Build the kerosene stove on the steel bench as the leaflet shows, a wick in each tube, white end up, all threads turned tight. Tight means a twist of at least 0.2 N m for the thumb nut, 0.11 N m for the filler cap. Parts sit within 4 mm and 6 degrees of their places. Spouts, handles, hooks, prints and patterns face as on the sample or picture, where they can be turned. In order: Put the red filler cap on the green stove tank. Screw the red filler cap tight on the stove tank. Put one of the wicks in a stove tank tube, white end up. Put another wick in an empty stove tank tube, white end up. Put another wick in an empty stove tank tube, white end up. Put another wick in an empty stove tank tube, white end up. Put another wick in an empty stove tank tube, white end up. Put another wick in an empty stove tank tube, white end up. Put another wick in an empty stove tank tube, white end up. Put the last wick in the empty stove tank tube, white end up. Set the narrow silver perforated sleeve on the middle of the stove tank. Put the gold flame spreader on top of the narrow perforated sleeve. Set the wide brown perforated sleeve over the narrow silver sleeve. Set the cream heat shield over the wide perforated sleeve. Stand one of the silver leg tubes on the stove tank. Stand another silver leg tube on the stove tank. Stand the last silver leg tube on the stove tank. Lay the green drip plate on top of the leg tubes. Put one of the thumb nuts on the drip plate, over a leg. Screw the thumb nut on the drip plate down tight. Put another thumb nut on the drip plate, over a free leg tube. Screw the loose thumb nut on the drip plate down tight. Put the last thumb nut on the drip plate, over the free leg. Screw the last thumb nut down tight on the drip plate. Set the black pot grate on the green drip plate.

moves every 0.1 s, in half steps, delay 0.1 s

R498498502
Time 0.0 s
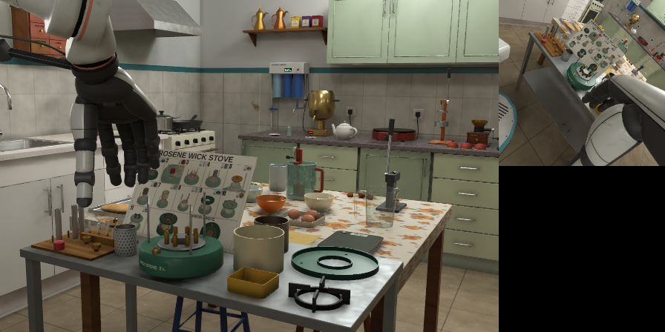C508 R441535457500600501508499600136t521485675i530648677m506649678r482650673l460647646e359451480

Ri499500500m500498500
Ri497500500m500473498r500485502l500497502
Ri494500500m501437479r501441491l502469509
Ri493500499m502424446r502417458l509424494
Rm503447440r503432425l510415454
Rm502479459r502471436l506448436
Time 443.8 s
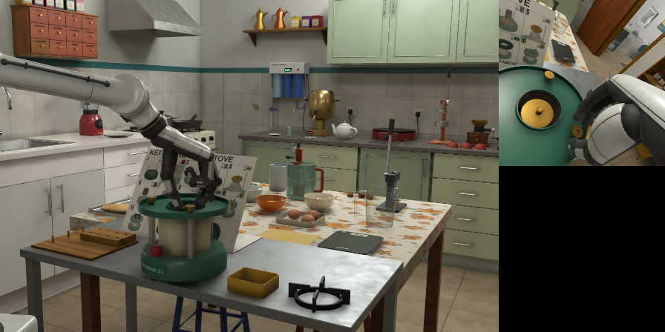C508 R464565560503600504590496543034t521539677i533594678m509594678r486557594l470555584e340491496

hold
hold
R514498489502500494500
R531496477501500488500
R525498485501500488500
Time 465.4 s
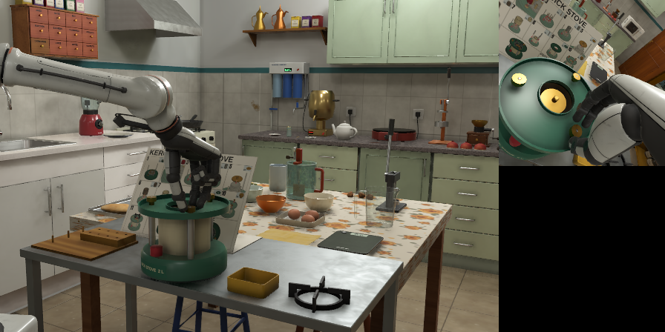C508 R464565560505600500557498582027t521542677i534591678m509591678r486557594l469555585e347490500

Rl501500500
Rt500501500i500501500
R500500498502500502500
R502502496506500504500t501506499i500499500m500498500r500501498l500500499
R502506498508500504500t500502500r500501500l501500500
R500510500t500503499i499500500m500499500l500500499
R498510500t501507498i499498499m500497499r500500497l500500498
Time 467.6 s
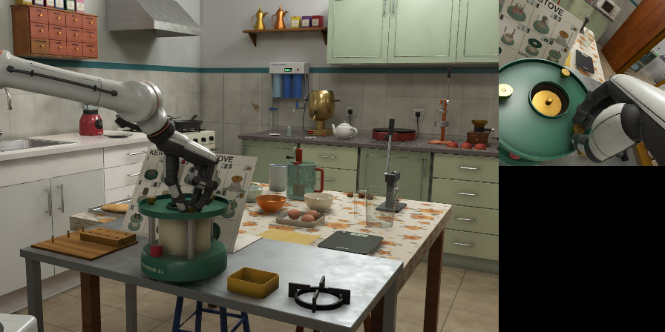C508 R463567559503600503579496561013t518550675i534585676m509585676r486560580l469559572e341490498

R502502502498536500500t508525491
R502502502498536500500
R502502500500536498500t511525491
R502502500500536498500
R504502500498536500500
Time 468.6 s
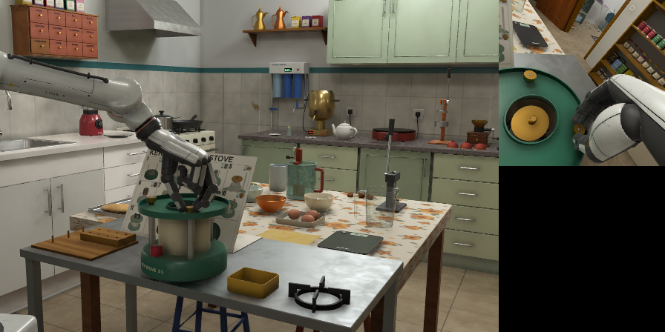C508 R463567560504600501600496501013t516551675i534584676m509586677r486561580l469559572e343490495

R504502498498514500500
Rt515526490
hold
R500500500500500500500t516526490
hold
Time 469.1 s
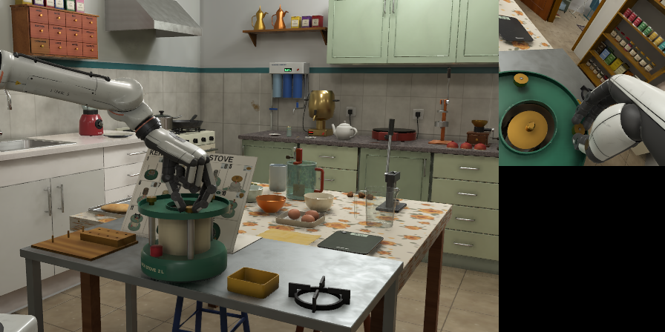C508 R463567560504600500600496493013t517551675i534584676m508586677r486561580l469559572e344490496

hold
Ri497491497m500488495
R502500498
Rt509517495i498494498m500492497
Rt502504499i500498499m500498499
Rt500499500i500501500m500501500
R502500498i500501500
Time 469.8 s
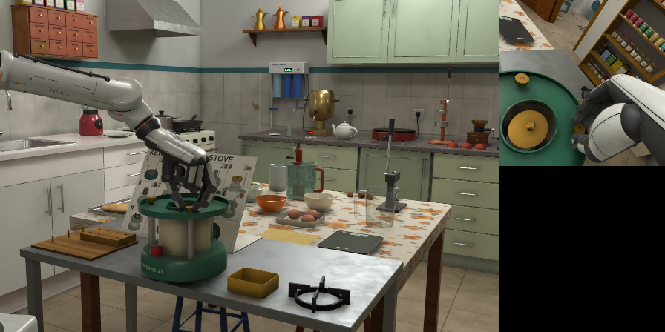C508 R463567560504600500600496494016t518549675i534585676m508588677r486561580l469559572e344490496

R504492498
R508476496
R524466491500498500500
R557482479500492500500t501503499i500499500m500499500
R585506470500486500500t501498500i500500501r500497504l500499502
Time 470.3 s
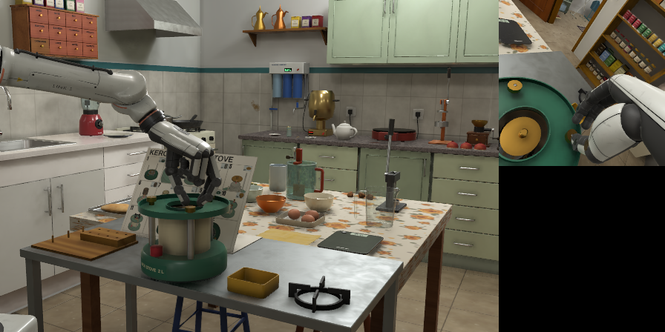C508 R467562559504600500600496494016t519549675i534585677m508588677r486561580l469559572e345490497

R598520464500480500500t501496501i500502501m500500501r500497509l501497508
R598526464500478500500m500501501r500497509l501498505
R598528464500476498500t501497501i500502500r500499503l502497505
R598528464500474498500r500500503l501498504
R596528464502474496500m501501500r500501505
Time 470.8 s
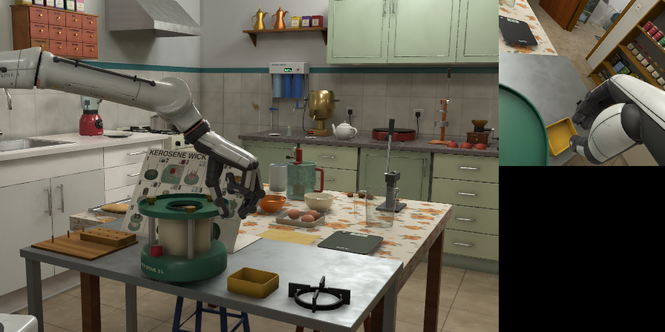C508 R493569550502600500599498515021t521545676i534587677m508588678r486557588l470555579e361490505

R596528464502476496500
R598528462500476498500r500500503l500501502
R598528464500474498500
R596530464502474498500l500501502
R595530466502476498500
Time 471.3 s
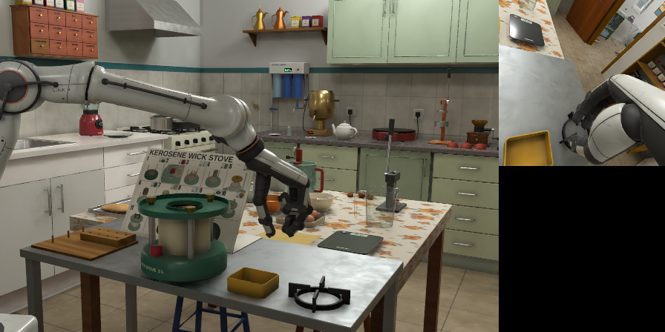C508 R522578539500600500591499540022t521545676i534588677m509589678r486557594l470555584e391499507

R593534468502480498500
R581538472502484498500
R553538480
R528532491500498496500
R508516498
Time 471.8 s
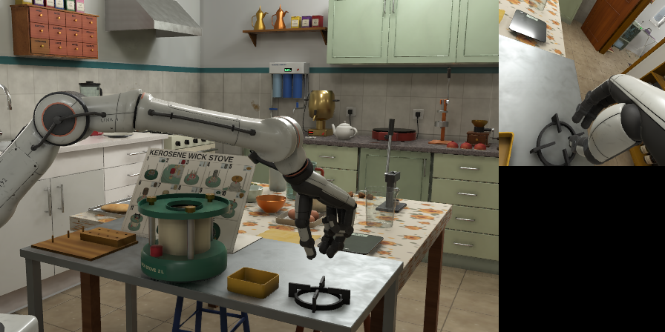C508 R540588533500600501586499551022t521545676i534588677m509589678r486557594l470556585e410512505

hold
hold
hold
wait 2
R498498502
R496498502
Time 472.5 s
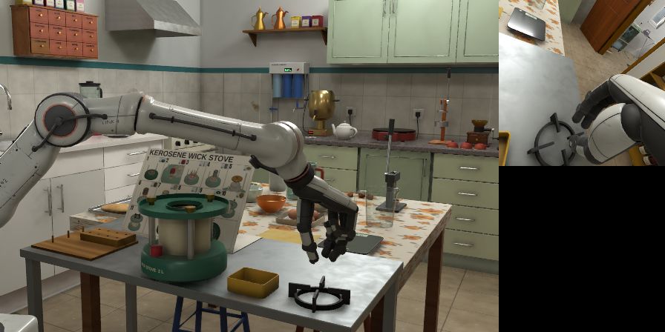C508 R540588533501600501586498551022t521545676i534588677m509589678r486557594l470556585e410512505

hold
hold
hold
R498506500t500495500i499505500m500505500
R498514500t500490500i499511500m500510500
R498520500t500485500i500515500m500515500
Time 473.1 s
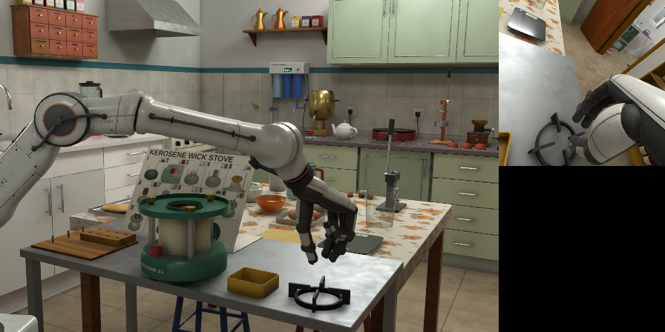C508 R540589533501600501586499551028t521542676i534591677m509592678r486557594l470556585e410512505

R498518500t500483500i500517500m500516500
R498516500t500483500i500517500m500517500
R498516498t501483500i500517500m500517500
R496518498t501483500i500517500m500517500
R496518500t500482500i500517500m499517500
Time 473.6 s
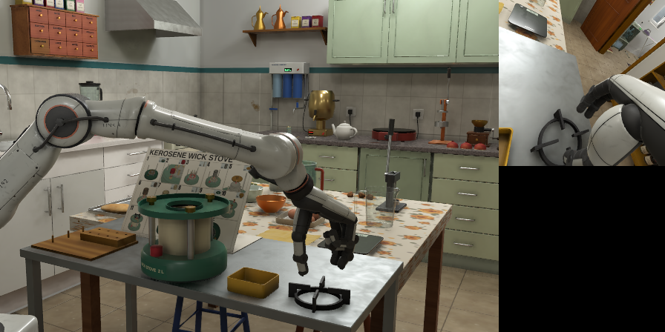C508 R540595532501600501586499551087t521513677i534621678m509621678r486557594l470556585e411512505

R498516500t500482500i500517500m499517500
R498516500m500511500
R498518500
R498518500
R498518498
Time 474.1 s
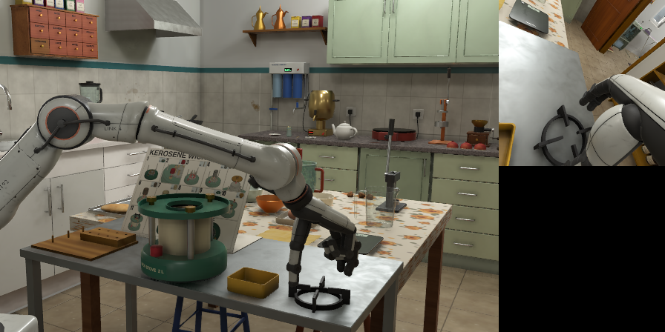C508 R540600532501600501586499551122t521495676i534638678m509638678r486557594l470556585e411513505

R496518500
R496528500
R498538500
R500540500
R500534500
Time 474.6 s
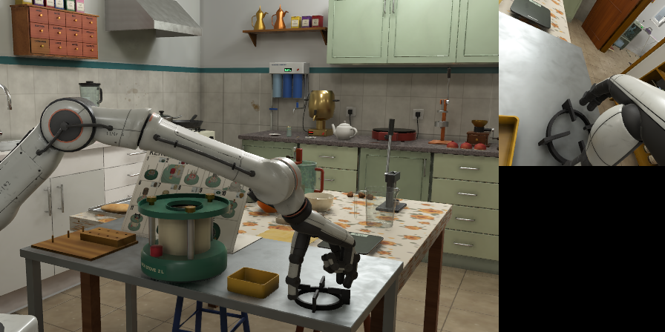C508 R540609532501600501586499551122t521495676i534638678m509638678r486557594l470556585e413515505

R498518500
hold
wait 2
Rt500506500i500493500m500495500
hold
Rt500506500i500494500m500495500
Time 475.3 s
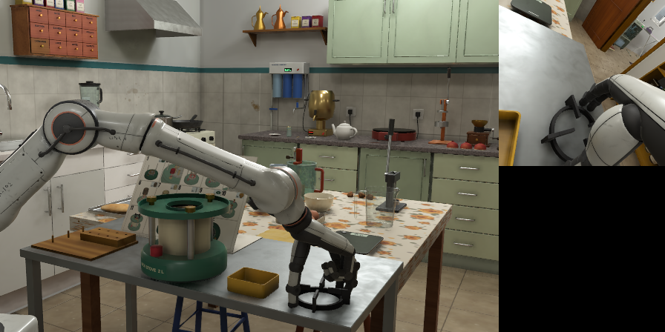C508 R539611532501600501586499551114t522498676i534632678m509634678r486557594l470556585e414515505

Rt500506500i500493500m500495500
Rt500506500i500493500m500495500
Rt500507500i500498500m500495500
Rt500502501m500495500
R498500500m500495500
Rt500508501i500495501m500498500
Rt500518501i499490501m500494500r500501496l501500497
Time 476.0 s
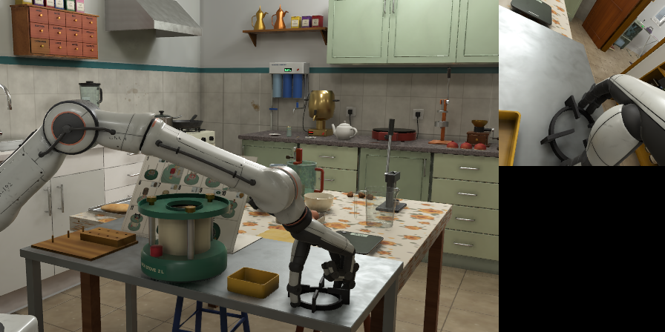C508 R539611532501600501586499551105t521501677i534628678m509627678r486557594l470556585e414515505

Rt501528500i499486501m500490499r500500496l501501496
Rt501530499i499486500m500488499r500500496
Ri499486500r500500496l501501496
Rr500500496
Rr500501496l500501497
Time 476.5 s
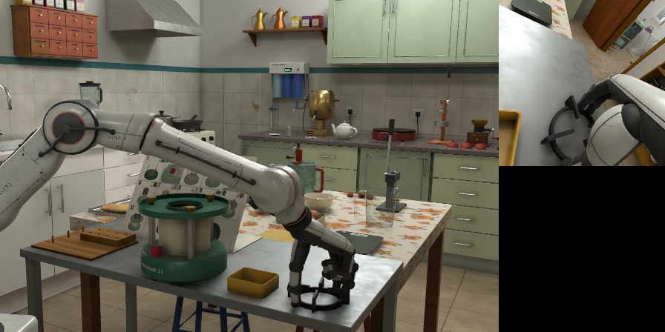C508 R539611532501600501586499551102t521503677i534627678m509627678r486557588l470557579e414515505

Rr500501496l500501497
hold
R498492502r499501496l500501497
R498478502
R500448500r499501497l500501497
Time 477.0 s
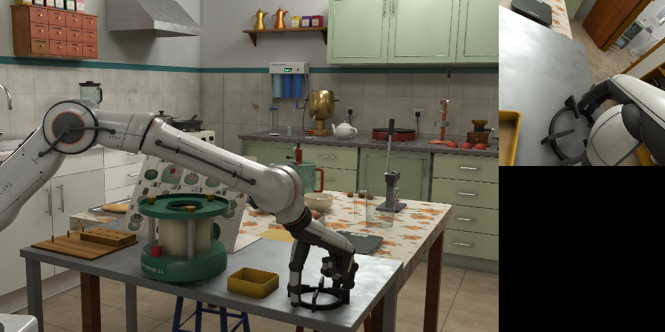C508 R539610532501600501586499551102t521504677i534627678m509627678r486559582l469559574e413515505

R500416500
R498396500r500502498
R496390500
R492388502500502500500
R484388509
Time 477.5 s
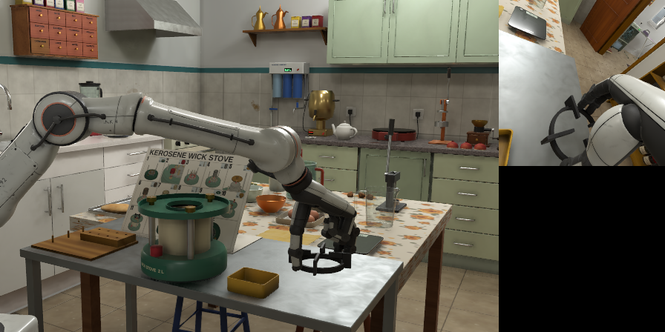C508 R539584532502600501586498550102t521504677i534627678m509627678r486560579l469559572e408510505

R467398519500506500500
R447410530500512500500
R428430541500514502500t503528500r499501500
R416452550500516502500
R410472554498516502500
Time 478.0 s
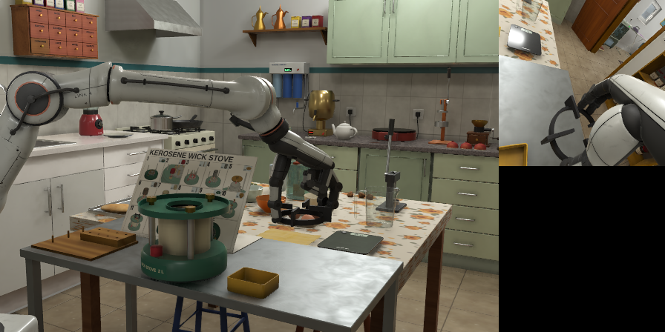C508 R524564541502600501591498541102t522504677i534627678m509627678r485561579l469559572e392500507

R406482556498516502500
R404488556500514502500
R402488556500514502500
R404488556498516502500
R406488556498516504500
